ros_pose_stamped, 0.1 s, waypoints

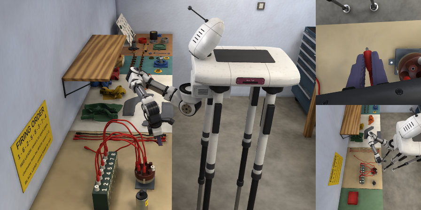R 404 208 175, -17 -11 -98, -19 98 -8, 12. Base. Camera 344 1630 1202, 4 -87 -49, -100 -5 0
pose: {position: {x: 0.4040, y: 0.2081, z: 0.1752}, orientation: {x: 0.092, y: -0.991, z: 0.047, w: 0.089}}
gripper: {position: 0.0123}
base: {forward: 0.0000, left: 0.0000, turn_left: 0.000}

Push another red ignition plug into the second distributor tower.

pose: {position: {x: 0.4013, y: 0.2356, z: 0.1803}, orientation: {x: 0.091, y: -0.995, z: 0.034, w: 0.027}}
gripper: {position: 0.0004}
base: {forward: 0.0004, left: -0.0004, turn_left: -0.001}
